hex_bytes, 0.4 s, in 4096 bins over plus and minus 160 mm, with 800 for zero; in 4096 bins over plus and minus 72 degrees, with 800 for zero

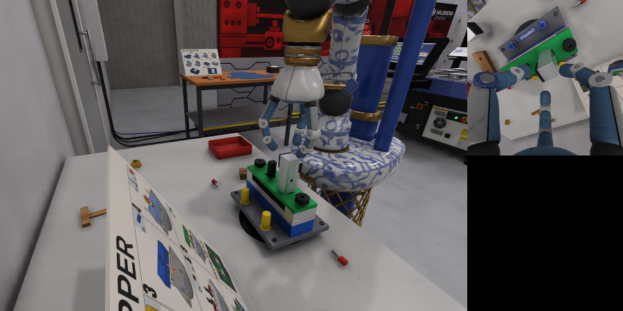R 115 189 445, -1 100 0, -58 0 -81, 47, tips 0 -31 147, 27 16 147, -27 16 147. Base. Camera 394, 1 44 90, 100 -2 0

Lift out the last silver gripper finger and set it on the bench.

8058148DB8027FF811AAF800800800800800800800800800800800800
